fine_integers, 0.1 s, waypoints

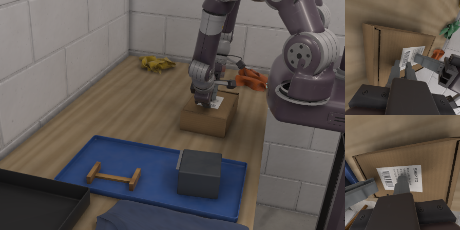R 348 -198 888, 2 30 -95, -1 -95 -30, 0. L 348 -113 901, -1 -67 -75, -2 -74 67, 16. Base. Camera 115 1182 1476, 24 -87 -44, -95 -29 6
34810,-19766,88804,-28335,206,-193,0,34757,-11252,90092,24113,-235,-26,1633,0,0,0

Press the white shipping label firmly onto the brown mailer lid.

34808,-19777,88414,-28355,240,-69,0,34704,-11248,89988,24135,-243,-50,1633,-1,-15,0
